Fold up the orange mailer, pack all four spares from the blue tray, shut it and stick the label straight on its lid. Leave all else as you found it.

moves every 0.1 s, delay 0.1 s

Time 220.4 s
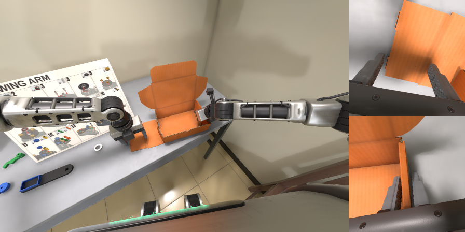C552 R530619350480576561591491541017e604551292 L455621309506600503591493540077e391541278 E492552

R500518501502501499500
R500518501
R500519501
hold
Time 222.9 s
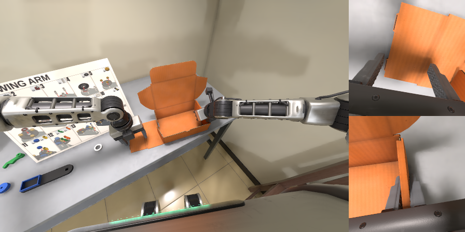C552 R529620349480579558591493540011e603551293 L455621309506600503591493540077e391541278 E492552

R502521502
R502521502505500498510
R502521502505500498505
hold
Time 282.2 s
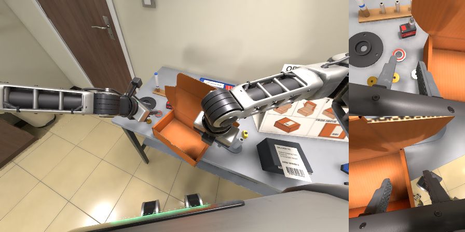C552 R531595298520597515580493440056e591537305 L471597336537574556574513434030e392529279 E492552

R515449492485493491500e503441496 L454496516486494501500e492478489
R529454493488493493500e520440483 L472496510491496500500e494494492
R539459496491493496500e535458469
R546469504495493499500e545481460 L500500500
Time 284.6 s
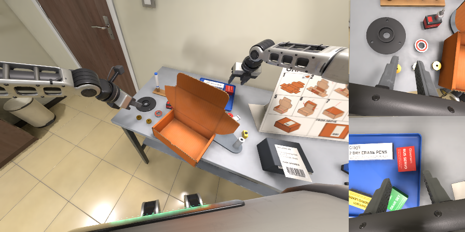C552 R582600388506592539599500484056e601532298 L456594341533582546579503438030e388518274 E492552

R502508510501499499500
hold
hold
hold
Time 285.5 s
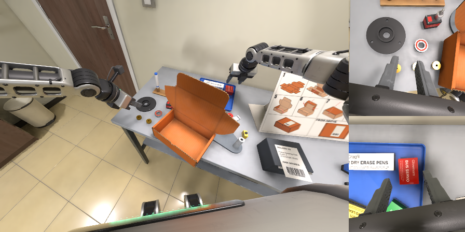C552 R583603393506591540599500486056e595535302 L456594341533582546579503438030e388518274 E492552

hold
R502518499500507500500
R503535499500513500500
R504539502500511500500 L500500500
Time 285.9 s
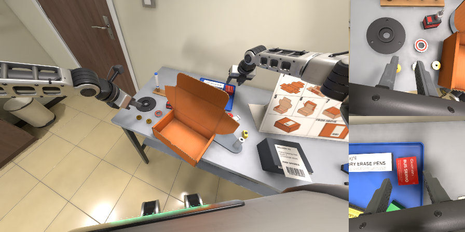C552 R583608393508591540598500479056e595536303 L456594341533582546579503438030e388518274 E492552

R503530506501506500500
R502517505
hold
R502509499498500499460
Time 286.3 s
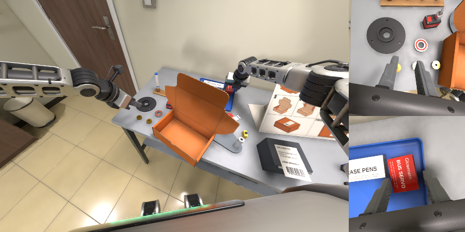C552 R584616395511591541596501472056e589543306 L456594341533582546579503438030e388518274 E492552

R503509499498500499460
R503509498498500498460
R500510498499500499484
hold
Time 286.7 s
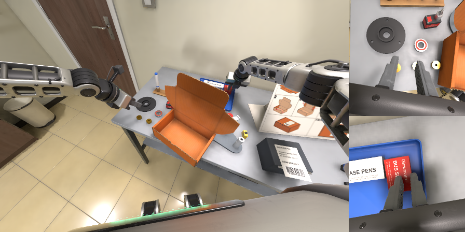C552 R585616395512591540596500471000e589543306 L456594341533582546579503438030e388518274 E492552

hold
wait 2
R500505498498499500500
R499495497e503492501
R499486496
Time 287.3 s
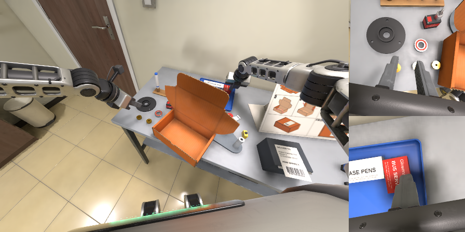C552 R585616395512591540596500471000e589543305 L456594341533582546579503438030e388518274 E492552

R499477497
R499481498
R500491499
R500498500
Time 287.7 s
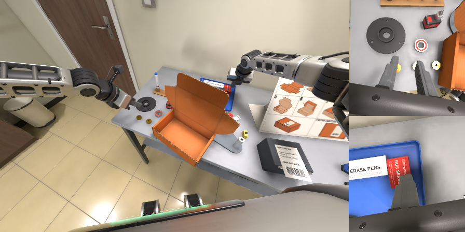C552 R584609393512591539596500472000e592538304 L456594341533582546579503438030e388518274 E492552

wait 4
R500500500
R500499500
hold
hold
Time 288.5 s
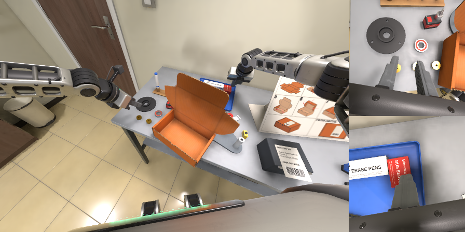C552 R584608393511591539596500472000e592537304 L456594341533582546579503438030e388518274 E492552

hold
R497505498500501500540
R493509496500502500540
R491511495500503500540
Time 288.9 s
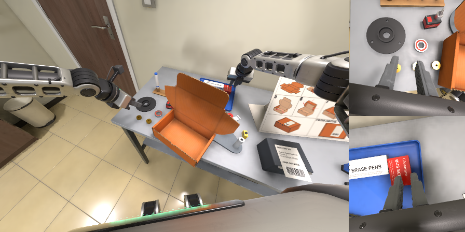C552 R583610393512591539596500471030e592538304 L456594341533582546579503438030e388518274 E492552

R492509496500503500515
R495506497
R498504499
R501508503
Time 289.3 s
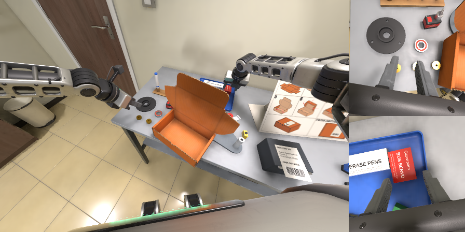C552 R581613391513591539595500468056e592539304 L456594341533582546579503438030e388518274 E492552

R502514507
R502518508
R502517507
R503517503499500499460
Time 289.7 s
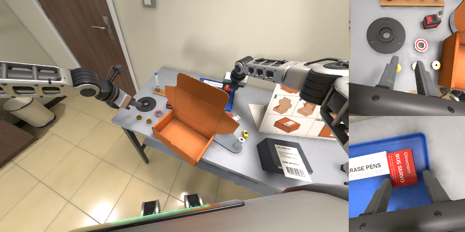C552 R581616395512591540595501468056e588542306 L456594341533582546579503438030e388518274 E492552

R506517501498501498460
R507514497498501498460
R507514497498501498460
R506514497498501497460
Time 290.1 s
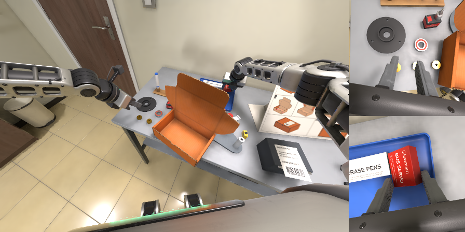C552 R580617396511591541595503468050e587543307 L456594341533582546579503438030e388518274 E492552

hold
hold
hold
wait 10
R506514497497500498500
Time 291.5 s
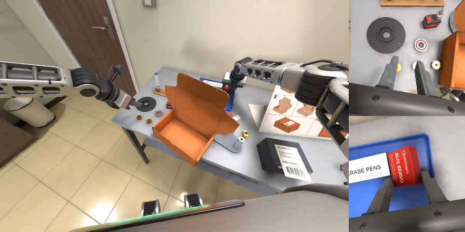C552 R581617396511590541595503468050e587543307 L456594341533582546579503438030e388518274 E492552

hold
hold
hold
hold
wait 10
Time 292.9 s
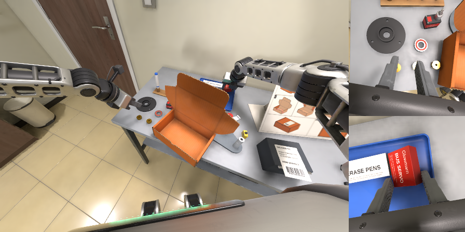C552 R581617396511591541595503468050e587543307 L456594341533582546579503438030e388518274 E492552

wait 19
R504513496
R504504495
R503495494
R502487494498500498460
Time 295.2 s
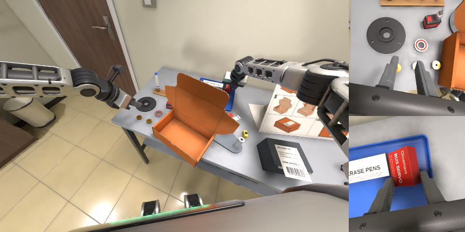C552 R581616395512591540595502468043e587543306 L456594341533582546579503438030e388518274 E492552

R501483495498500498490
R502490497499500499490e505491499
R501496499500500500475e502494500
hold
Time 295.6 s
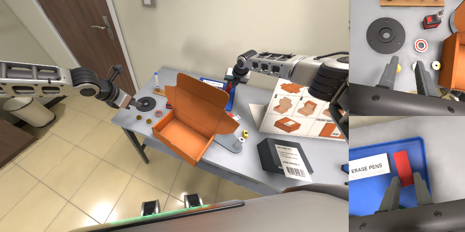C552 R581610394513591539595501468013e590538305 L456594341533582546579503438030e388517274 E492552

hold
hold
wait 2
R500501500500500500500
hold
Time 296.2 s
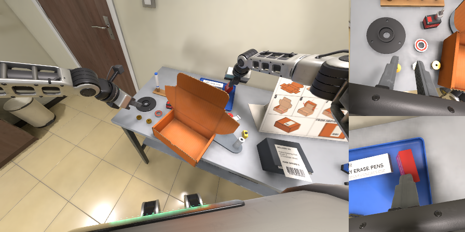C552 R581609394513591539595501468000e591538305 L456594341533582546579503438030e388518274 E492552

hold
R501501500
hold
hold
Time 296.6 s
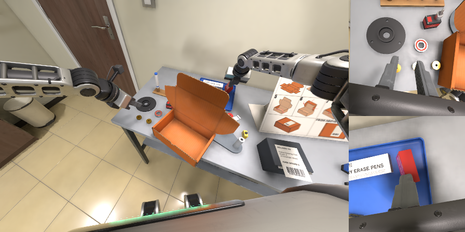C552 R581609393513591539595501468000e591537305 L456594341533582546579503438030e388518274 E492552

R500497500
R500493500500500500517
R499489501
R497487501500500500540
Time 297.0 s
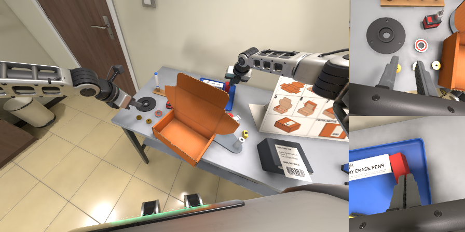C552 R581607393513591539595501468016e591537305 L456594341533582546579503438030e388518274 E492552

R495485500500500500533
R494485500
R496491500
hold
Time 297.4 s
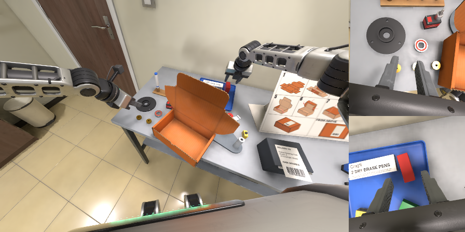C552 R579601394513591539595501468050e592534305 L456594341533582546579503438030e388518274 E492552

R500500500
hold
R500502501501499500500
R501512502504497498500
R503522503507495497500
